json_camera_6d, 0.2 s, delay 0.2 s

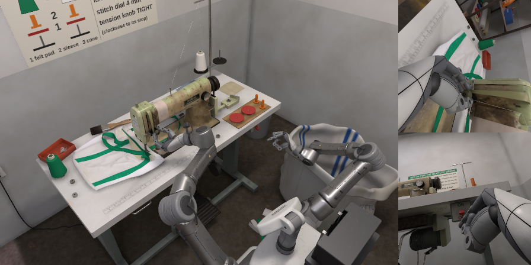R 389 44 1658, -96 8 29, -8 -100 0, 0, tips 23 48 86, 19 52 134, 7 47 80, -11 44 71. L -186 4 1345, -67 -46 58, 58 -81 2, 16, tips 16 -32 134, 25 -64 134, 6 -66 135, -11 -47 60. Base. Camera 1776, -4 -75 -66
{"right": {"position": [0.389, 0.044, 1.658], "rotation": [-0.285, 0.020, -0.958, -0.078, -0.997, 0.002], "gripper": 0.000, "thumb": [0.023, 0.048, 0.086], "index": [0.019, 0.052, 0.134], "middle": [0.007, 0.047, 0.080], "ring": [-0.011, 0.044, 0.071]}, "left": {"position": [-0.186, 0.004, 1.345], "rotation": [-0.465, -0.348, -0.814, 0.580, -0.814, 0.017], "gripper": 0.016, "thumb": [0.016, -0.032, 0.134], "index": [0.025, -0.064, 0.134], "middle": [0.006, -0.066, 0.135], "ring": [-0.011, -0.047, 0.060]}, "base": [0.000, 0.000, 0.000]}

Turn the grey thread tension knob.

{"right": {"position": [0.389, 0.044, 1.658], "rotation": [-0.284, 0.021, -0.958, -0.078, -0.997, 0.002], "gripper": 0.000, "thumb": [0.023, 0.049, 0.087], "index": [0.018, 0.052, 0.135], "middle": [0.007, 0.047, 0.081], "ring": [-0.011, 0.044, 0.071]}, "left": {"position": [-0.187, 0.007, 1.346], "rotation": [-0.423, -0.395, -0.815, 0.607, -0.792, 0.069], "gripper": 0.019, "thumb": [0.015, -0.032, 0.134], "index": [0.026, -0.066, 0.135], "middle": [0.006, -0.068, 0.135], "ring": [-0.011, -0.047, 0.060]}, "base": [0.000, 0.000, 0.000]}
